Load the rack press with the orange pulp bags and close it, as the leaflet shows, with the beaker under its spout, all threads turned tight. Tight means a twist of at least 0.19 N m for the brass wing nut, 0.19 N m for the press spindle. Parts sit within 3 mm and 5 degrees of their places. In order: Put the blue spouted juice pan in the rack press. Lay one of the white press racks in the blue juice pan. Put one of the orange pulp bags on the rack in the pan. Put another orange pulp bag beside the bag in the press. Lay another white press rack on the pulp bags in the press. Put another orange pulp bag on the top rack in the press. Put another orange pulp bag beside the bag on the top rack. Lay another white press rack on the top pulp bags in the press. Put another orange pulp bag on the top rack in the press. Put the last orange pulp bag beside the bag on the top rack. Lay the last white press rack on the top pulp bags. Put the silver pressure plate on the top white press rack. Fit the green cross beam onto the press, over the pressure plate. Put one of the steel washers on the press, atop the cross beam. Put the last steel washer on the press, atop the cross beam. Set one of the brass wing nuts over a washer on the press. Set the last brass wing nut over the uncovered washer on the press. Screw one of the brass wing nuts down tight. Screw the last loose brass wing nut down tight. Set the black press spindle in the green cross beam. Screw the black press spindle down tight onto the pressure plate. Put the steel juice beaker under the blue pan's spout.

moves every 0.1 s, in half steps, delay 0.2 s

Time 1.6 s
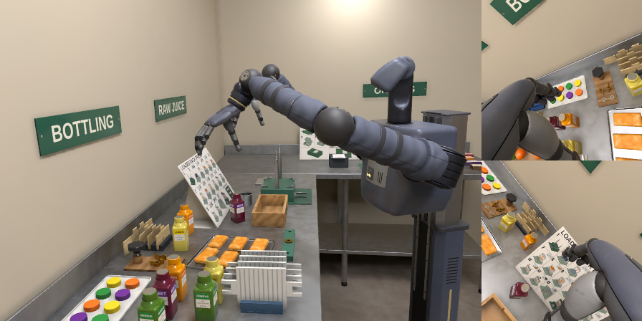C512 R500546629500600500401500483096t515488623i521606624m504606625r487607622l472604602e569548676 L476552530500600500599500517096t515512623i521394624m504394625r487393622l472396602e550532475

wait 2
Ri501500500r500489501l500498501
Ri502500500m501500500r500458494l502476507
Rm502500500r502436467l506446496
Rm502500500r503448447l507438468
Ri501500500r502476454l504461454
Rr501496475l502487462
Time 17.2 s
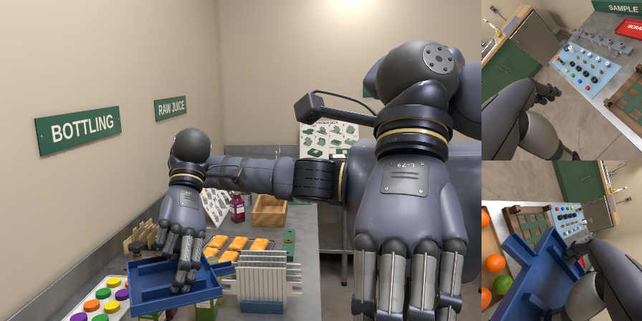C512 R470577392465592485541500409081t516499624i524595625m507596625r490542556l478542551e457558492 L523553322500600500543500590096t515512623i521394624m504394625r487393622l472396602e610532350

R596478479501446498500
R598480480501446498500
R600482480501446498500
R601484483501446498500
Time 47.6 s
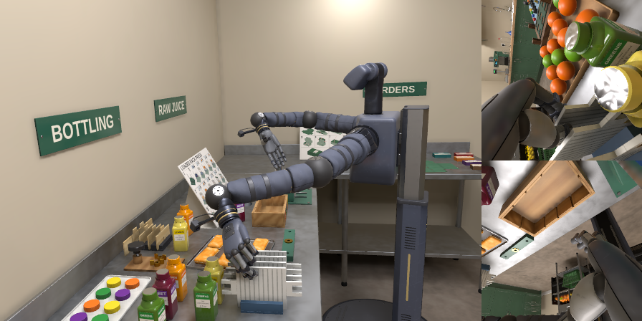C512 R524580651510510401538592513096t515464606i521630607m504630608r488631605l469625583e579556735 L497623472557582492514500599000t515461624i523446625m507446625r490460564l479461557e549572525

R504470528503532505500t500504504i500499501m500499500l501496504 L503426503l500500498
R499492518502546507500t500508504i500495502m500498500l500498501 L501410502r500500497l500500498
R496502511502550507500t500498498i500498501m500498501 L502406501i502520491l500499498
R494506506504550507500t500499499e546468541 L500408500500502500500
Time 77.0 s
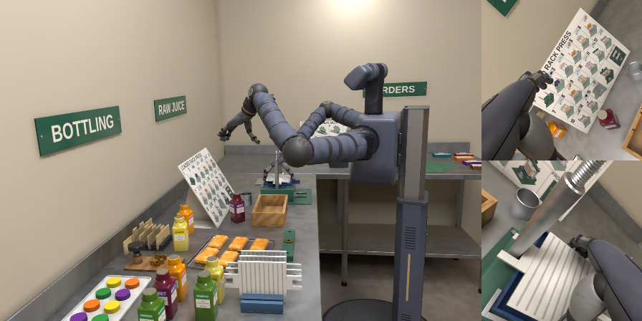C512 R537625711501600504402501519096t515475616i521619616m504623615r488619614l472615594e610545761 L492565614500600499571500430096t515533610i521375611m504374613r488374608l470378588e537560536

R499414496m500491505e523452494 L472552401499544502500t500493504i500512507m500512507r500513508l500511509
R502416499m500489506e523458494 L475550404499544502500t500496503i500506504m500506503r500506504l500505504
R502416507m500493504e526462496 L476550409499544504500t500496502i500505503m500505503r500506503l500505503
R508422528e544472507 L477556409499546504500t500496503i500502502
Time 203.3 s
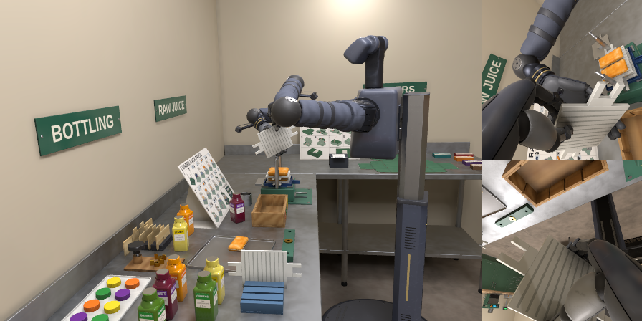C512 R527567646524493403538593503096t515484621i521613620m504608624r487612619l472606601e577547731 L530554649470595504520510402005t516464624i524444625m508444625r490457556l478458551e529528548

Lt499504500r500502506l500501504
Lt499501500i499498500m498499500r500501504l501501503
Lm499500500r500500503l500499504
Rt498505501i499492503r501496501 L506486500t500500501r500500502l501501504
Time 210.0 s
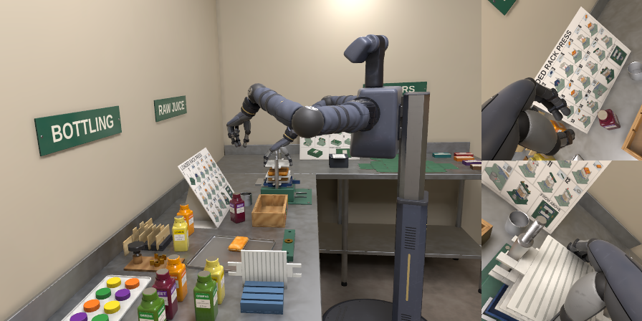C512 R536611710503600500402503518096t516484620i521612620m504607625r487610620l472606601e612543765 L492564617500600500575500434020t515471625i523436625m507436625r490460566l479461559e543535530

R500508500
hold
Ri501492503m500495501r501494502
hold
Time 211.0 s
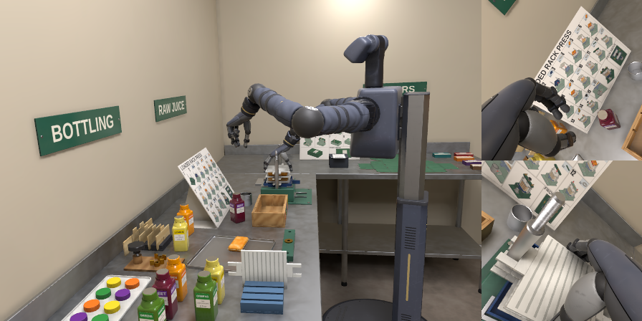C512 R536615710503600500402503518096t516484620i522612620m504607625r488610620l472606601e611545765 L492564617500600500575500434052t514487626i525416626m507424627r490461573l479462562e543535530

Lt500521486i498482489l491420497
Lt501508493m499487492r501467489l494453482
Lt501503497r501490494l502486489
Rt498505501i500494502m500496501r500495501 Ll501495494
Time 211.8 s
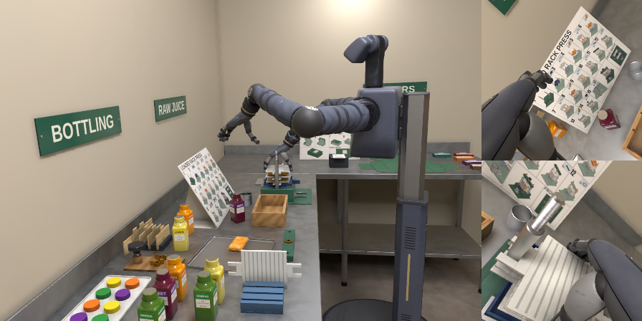C512 R536615710503600500402503518096t516483620i522612620m504607625r488610620l472606601e611545765 L492564617500600500575500434096t515536607i521370607m504370608r487369604l470376585e543535530

Rt501496497i500504497m500504497r500503497l500505497
Rt500494497i500504497m500510493r500507495l500507495
Rt497497498i499502499m500508495
Rt499498499i499500500r500504497
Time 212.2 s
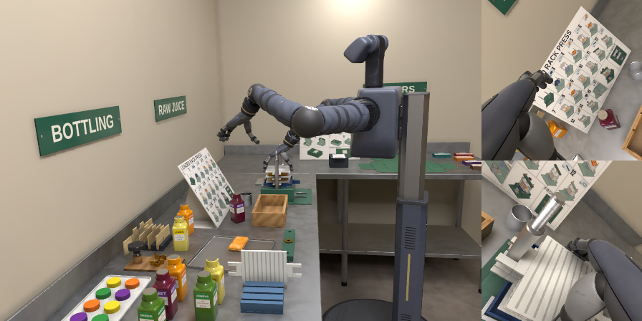C512 R536615710503600500402503518096t516479618i522617618m504612622r488614618l472611597e611545765 L492564617500600500575500434096t515536607i521370607m504370608r487369604l469375583e543535530

hold
R502496501 L498502493500504500500t500497503i500504504m500505504r500504504l501503504
R502468501 L487514460502520499500t500489509i500512510m500513510r500512510l503510511
R500436500e503462505 L475528423503538497500t500488510i500512510
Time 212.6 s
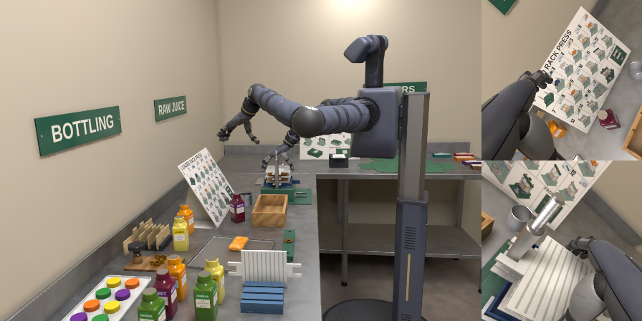C512 R536615710503600500402503518096t515476616i521618617m504618618r488619614l472615594e611545765 L492564617500600500575500434096t515536607i521370607m504370608r487369604l469375583e543535530

R500418500e507450504 L472536401506546495500t500490508i500513510m500512509r500512509l502511510e527514479
R503418503502500501500e513454506 L474538400504548495500t500493504i500513508m500512508r500512508l501511509e534512477
R510424530e537460515 L479544406503548497500i500508504m500505503r500507505l500505504e524506482
R519434560e562468523 L486552410503548497500t500496502i500506503m500506503r500505503l500505503e514504490
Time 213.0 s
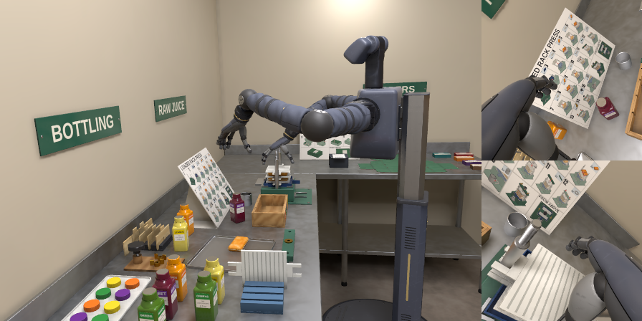C512 R537604710503600500402503518096t515476616i521618617m504619618r488619614l472615594e613538765 L488569604503600501558499419096t515525616i521382618m504382619r488381614l472385594e550538524

R528438580e581476529 L493554412502548494500t500496502r500503501l500503502
R532442579498500501500e583482523 L498554411501548496500t500495503i500501500m500501500
R535444576e586486520 L502556411499548496500t500496501i500506502m500503501
R540444575499502502500e584490513 L505558409499546496500t500499500i500501500m500501500
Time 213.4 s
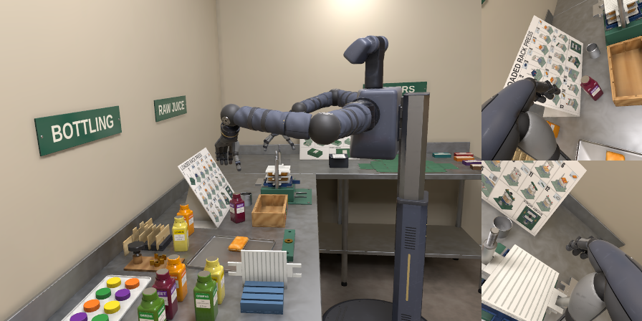C512 R540589721502600501402502518096t515476616i521618617m504619618r488619614l472615594e624531770 L485580583507600502527500404096t515519620i521391623m504391624r488389620l473395602e554539522

R544444574 L510558413499546496500t500494502i500502501
R548448575 L513560416497544495500t500487503i500504501m500502500
R549452578 L517562417497538495500t500480504i500509502m500504500
R549454578500500500500 L520566422499528496500t500485503i500507502m500504501
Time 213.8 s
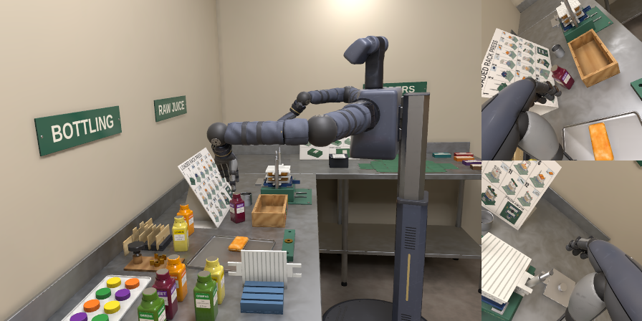C512 R549577737501600500402501519096t515476616i521618617m504619618r488619614l472615594e643529773 L486592564511599500492501400096t515515621i521394624m504392624r488391620l472395602e551541523

R549456578 L523570425499516498500t500510498i500494498m500498500
R545460572499502502500 L525576430498508499500m500496500
R528474546 L527582437i500492498
L527586446
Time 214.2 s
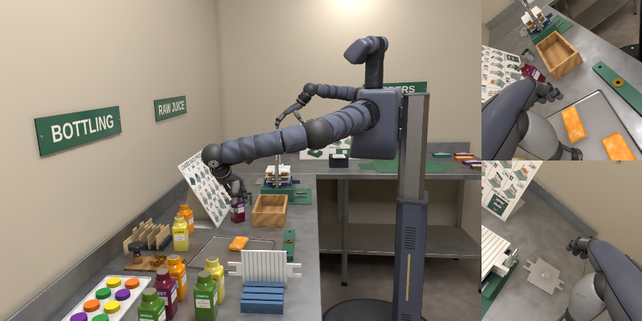C512 R559567754500600500402500519096t515476616i521618617m504619618r488619614l472615594e660531773 L490606547514599497472501404087t515500625i521400625m504395624r488391620l472395602e549544525

R499502502 L527590454
L526588462
L518554476
L507518492
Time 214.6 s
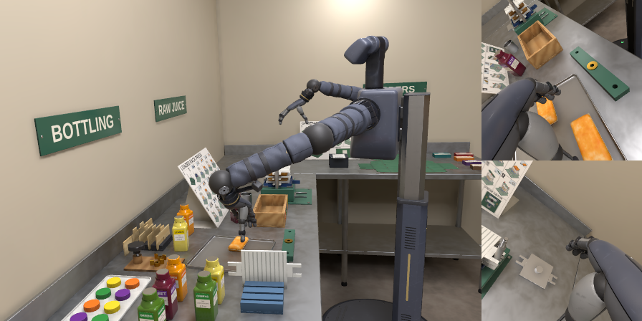C512 R563563760499600500402499520096t515476616i521618617m504619618r488619614l472615594e664532772 L496624535514599496470500404096t515514622i521392623m504392624r488391620l472395602e549548525

hold
hold
hold
hold
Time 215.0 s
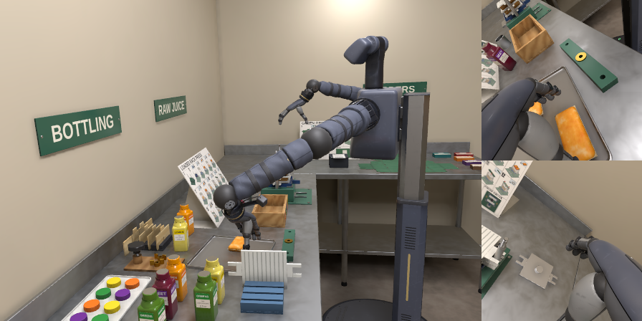C512 R563564760500600500402500520096t515476616i521618617m504619618r488619614l472615594e664532772 L498632532514599496470500404096t515514622i521392623m504392624r488391620l472395602e548550526

hold
R500500500 L500498500
R500500500 L500498500
hold
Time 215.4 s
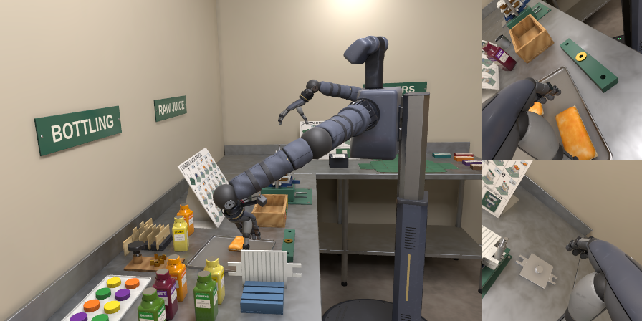C512 R563564760500600500402500520096t515476616i521618617m504619618r488619614l472615594e664532772 L498632532514599496470500404096t515514622i521392623m504392624r488391620l472395602e549550526

hold
L502522501
L502544501e487518517
L502552501e481522521
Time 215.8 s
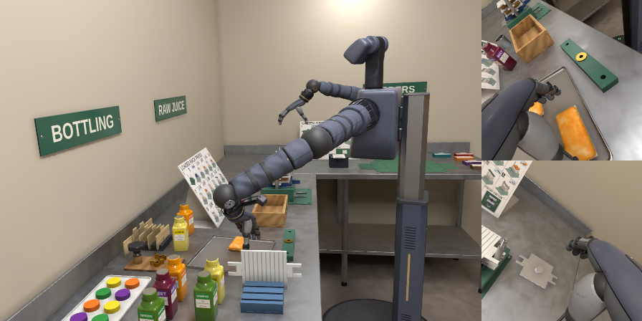C512 R563564760500600500402500520096t515476616i521618617m504619618r488619614l472615594e664532772 L498632532513599496471500404096t515514622i521392623m504392624r488391620l472395602e549550526

L500546500
L500538500
L501528498
L502516499499502502500
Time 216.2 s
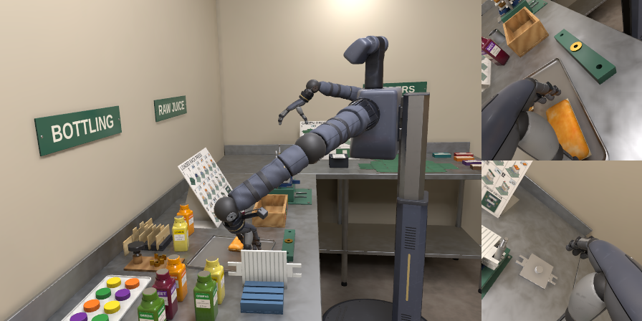C512 R563564760500600500402500520096t515476616i521618617m504619618r488619614l472615594e664532772 L498642532514599496471500404096t515514622i521392623m504392624r488391620l472395602e545555530

hold
L500500500
Lt500496502i500505502m500504501r500503502l500503502
Ll500504502
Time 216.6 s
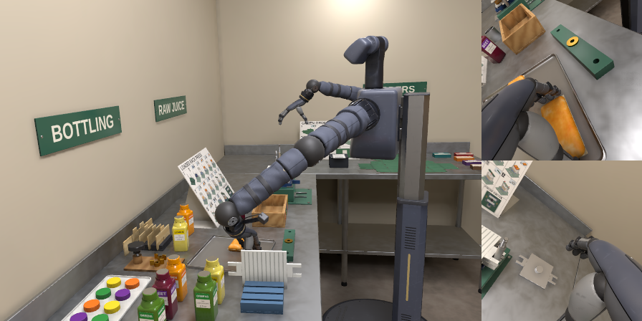C512 R563564760500600500402500520096t515476616i521618617m504619618r488619614l472615594e664532772 L499645532513599495470500405096t515514622i521392623m504392624r488391620l472395602e544558532

Lt500495502i500505502m500504501r500504501l500504502
Lt500495502i500499500m500506501r500505500l500503501
Lt499500500m500506500l500498499
Lr500505500
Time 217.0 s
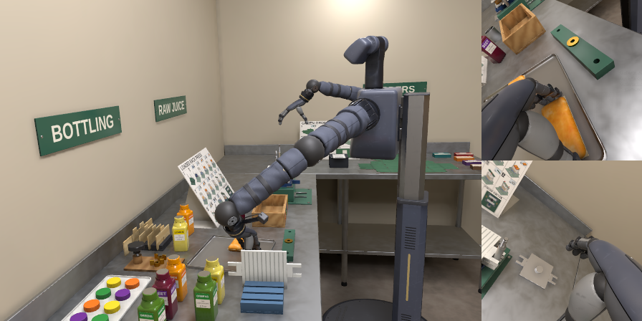C512 R563564760500600500402500520096t515476616i521618617m504619618r488619614l472615594e664532772 L498645532513599495470499405096t515513623i521396625m504396625r488395622l472400604e544558532

Lt500498501i500502501m500499500r500505500l500500501
Lt500492502i500504501m500499500l500504502
Lt500487504i500506502m500501501r500501500
Lm500503500r500502501
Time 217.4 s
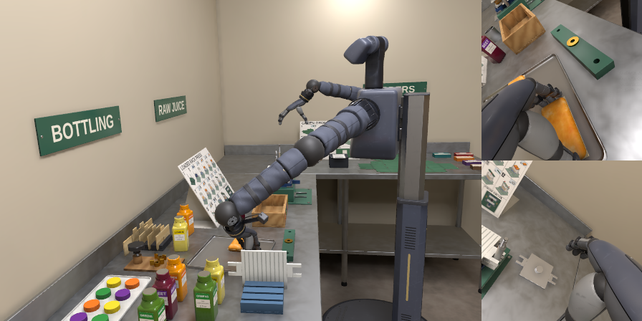C512 R563564760500600500402500520096t515476616i521618617m504619618r488619614l472615594e664532772 L498645532513599495470499405096t516513623i521397625m504398625r488400621l473400605e544558532

Lt499486503i500507501m500506500r500503501l499500500
Li500510502l499500500
hold
Li500506501
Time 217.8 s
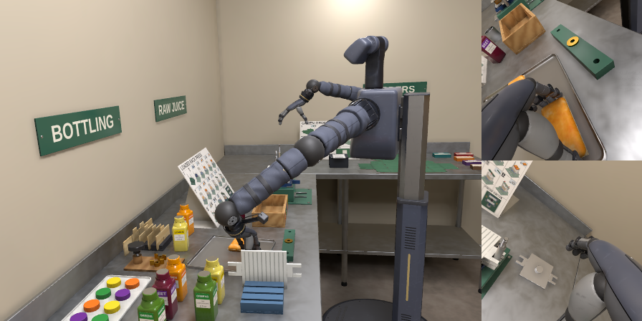C512 R563564760500600500402500520096t515476616i521618617m504619618r488619614l472615594e664532772 L498645532513599495470499405095t516510624i521399626m504400625r487400622l473405607e544558532

Lt500487503
hold
hold
R506500544500510500500 L500488500
R513500588500518500500 L500470500
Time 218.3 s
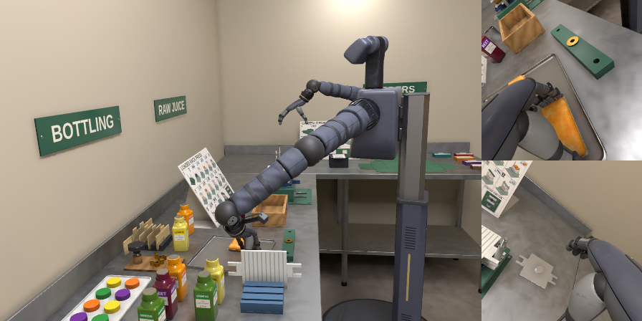C512 R563564760500600500402500520096t515476616i521618617m504619618r488619614l472615594e664532772 L498645532513599495470499405094t516510624i521401626m504401625r487401622l473407608e544558532

R518500606500522500500 L499438504
R520500606500524500500e514498496 L496412513
R520500604500524500500 L489404530
R516498597502522501500 L481410549
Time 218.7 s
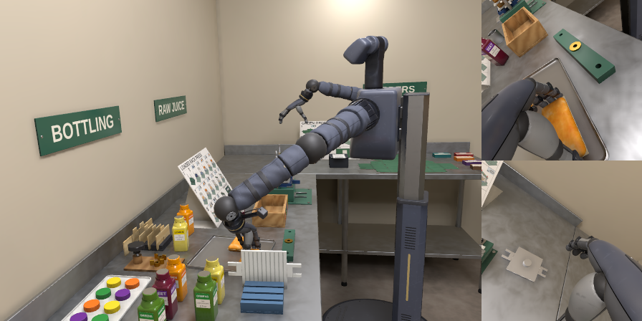C512 R566564777500600499405500532096t515476616i521618617m504619618r488619614l472615594e668533772 L498636532513599495470500405094t516509624i521400625m504401625r487401622l473407608e548551527

R509502559502514499500 L476418566
R502500521 L475426576
L482432580
L487436584
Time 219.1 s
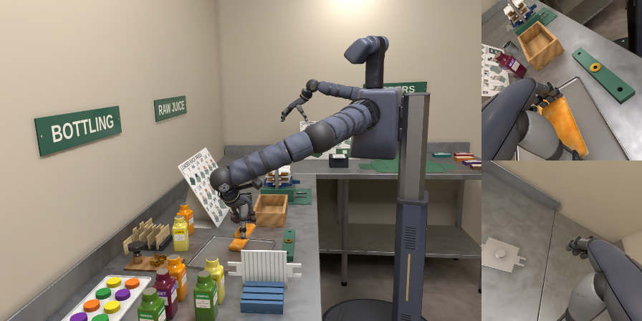C512 R569564793500600500410500544096t515476616i521618617m504619618r488619614l472615594e668533771 L495619542513599495470499405094t516509624i521400625m504401625r487401622l473407608e550546524

L492438588502496499500
L495440593502492499500t499489503
L497442593500484500500
L501444592500474500500
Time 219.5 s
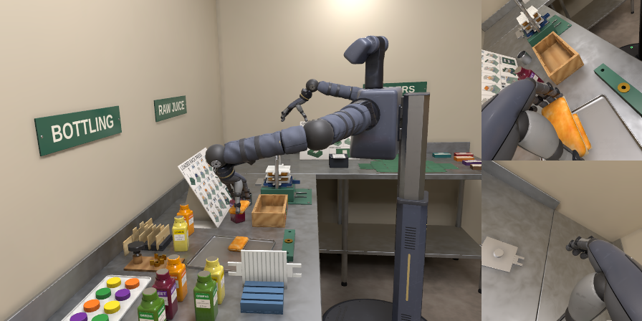C512 R569564793500600500410500544096t515476616i521618617m504619618r488619614l472615594e668533772 L491604562513599496471500404094t516509624i521400625m504401625r487401622l472406608e549544525

L506446592502470501500e504486495
L509448593502470501500e499486496
L513450596500470500500e498490501
L516454597500470500500e494494505
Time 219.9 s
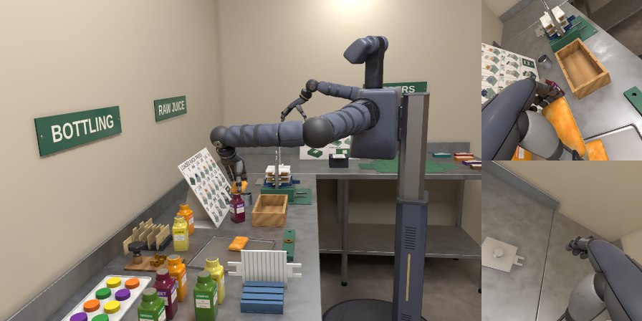C512 R568563793500600500410500544096t515476616i521618617m504619618r488619614l472615594e668533772 L492592582513599498489500401094t515509624i521400625m504401625r487401622l472406608e549541525

L518454598502470499500
L521458596502470499500
L523460597502470501500
L525460597500468500500
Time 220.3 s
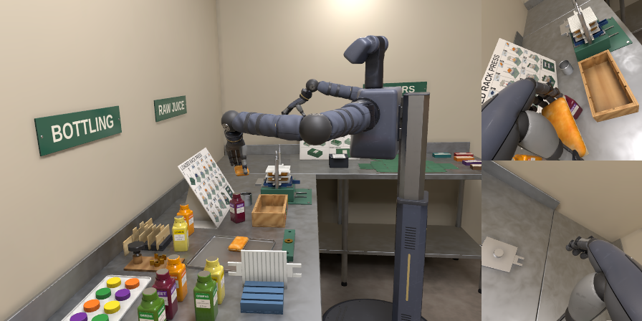C512 R568564793500600500410500544096t515476616i521618617m504619618r488619614l472615594e668533772 L495583601514599501509500400094t515510624i521400625m504401625r487401622l472406607e548540526

L528464599500470500500
L530466599502470501500e466484536
L530470599502470501500e459482544
L532474600501470498500e455478553
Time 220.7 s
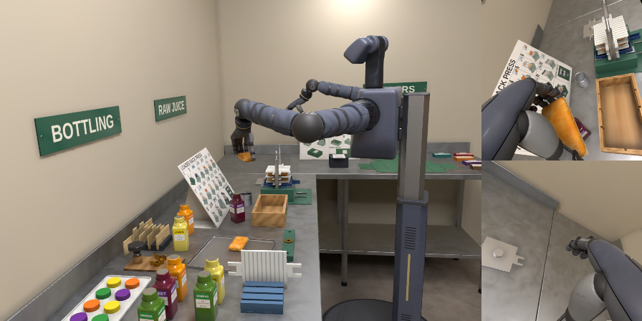C512 R569564793500600500410500544096t515476616i521618617m504619618r488619614l472615594e668533771 L501574624513599504533500406094t515510624i521400625m504401625r487401622l472406607e540538533

R500500500 L535478598501470498500
L537480599500470500500
L539484600500468500500
L538488602502468501500
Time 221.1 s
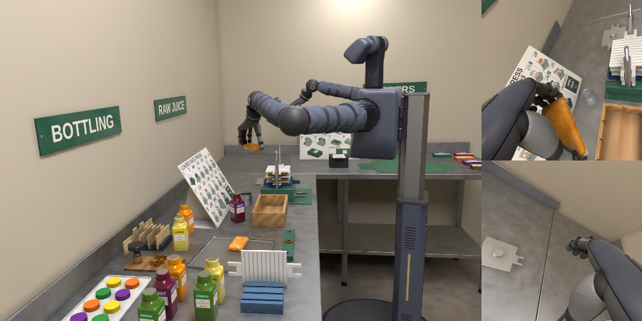C512 R568564793500600500410500544096t515476616i521618617m504619618r488619614l472615594e668533772 L508569646512599507553500415094t515510624i521400625m504401625r487401622l472406607e530533546

L538492602502470501500
L541498600500470500500e464470612
L541504598501470498500e473470622
L541508598500470500500e481478624
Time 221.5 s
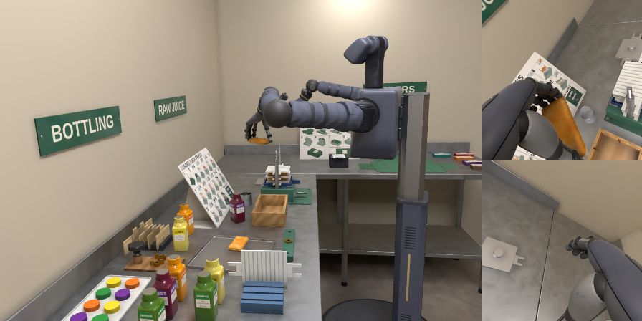C512 R568564793500600500410500544096t515476616i521618617m504619618r488619614l472615594e668533772 L515567665510599509568500427094t515510624i521400625m504401625r487401622l472406607e522530562

L541514598502470501500e491484627
L541520598502470501500
L540528596500470500500t500490503m500504501
L540534594500470500500
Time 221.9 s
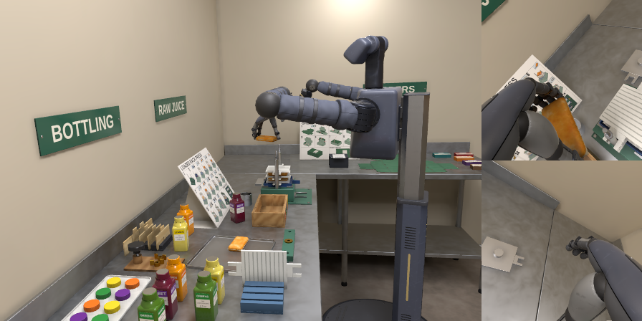C512 R568564793500600500410500544096t515476616i521618617m504619618r488619614l472615594e668533772 L524569687508599511583500444094t515510624i521400625m504401625r487401622l472406607e518525589

L537544591500470500500
L534552586502470501500e538516616
L531564576502472501500
L528572567502476501500e540554589
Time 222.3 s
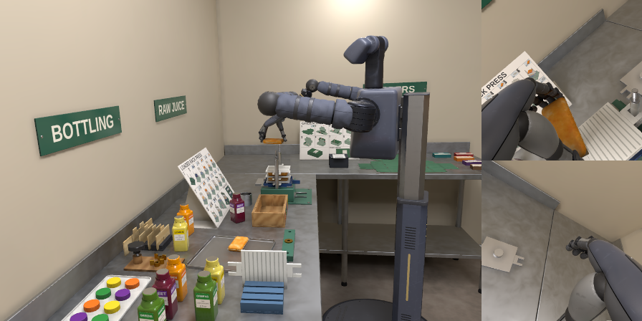C512 R568564793500600500410500544096t515476616i521618617m504619618r488619614l472615594e668533772 L533578709505599513594500467094t516510624i521400625m504401626r487401622l472406607e525527623

Re502502501 L519586548500484500500e529594561
L510592528500492500500e521602536
Re502496499 L503582509e512592508
L500562500e507566498
